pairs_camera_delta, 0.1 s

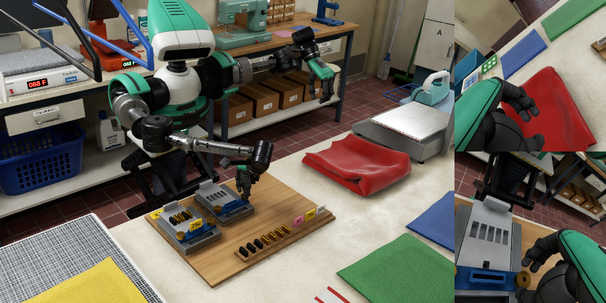R 53 127 1391, -2 86 51, -23 -50 84, 27, tips 15 26 124, 24 68 125, 7 68 126, -10 40 66, -22 39 60. L 323 -190 1576, -1 87 49, -67 -37 64, 24, tips 15 -28 124, 24 -66 125, 7 -66 125, -10 -40 66, -22 -39 60. Base. Camera 870, 2 -87 -49

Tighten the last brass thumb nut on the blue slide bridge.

R: position x=+0 y=+0 z=-1 rotation rx=-0.5 ry=-16.0 rz=-8.3 grip=+1 thumb thumb_x=+0 thumb_y=-1 thumb_z=+0 index index_x=+0 index_y=-1 index_z=+0 middle middle_x=+0 middle_y=+0 middle_z=+0 ring ring_x=+0 ring_y=+0 ring_z=+0 little little_x=+0 little_y=+0 little_z=-1 | L: position x=+0 y=+0 z=+0 thumb thumb_x=+0 thumb_y=+0 thumb_z=+0 index index_x=+0 index_y=-1 index_z=+0 ring ring_x=+0 ring_y=+0 ring_z=+0 little little_x=+0 little_y=+0 little_z=+0 | base forward=+0 left=+0 turn_left=+0.0
